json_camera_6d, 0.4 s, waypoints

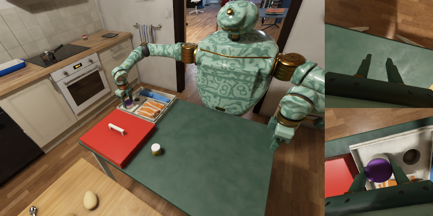R -224 -33 1051, 9 77 64, 52 -58 63, 57. L 436 137 625, 10 76 65, -53 59 -61, 37. Base. Camera 681, -10 -76 -64
{"right": {"position": [-0.224, -0.033, 1.051], "rotation": [-0.849, -0.275, 0.452, 0.521, -0.581, 0.626], "gripper": 0.057}, "left": {"position": [0.436, 0.137, 0.625], "rotation": [0.842, 0.284, -0.459, -0.531, 0.587, -0.611], "gripper": 0.037}, "base": [0.000, 0.000, 0.000]}

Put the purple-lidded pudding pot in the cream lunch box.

{"right": {"position": [-0.225, -0.033, 1.050], "rotation": [-0.847, -0.274, 0.457, 0.524, -0.580, 0.624], "gripper": 0.072}, "left": {"position": [0.436, 0.137, 0.625], "rotation": [0.842, 0.285, -0.459, -0.531, 0.587, -0.611], "gripper": 0.037}, "base": [0.000, 0.000, 0.000]}
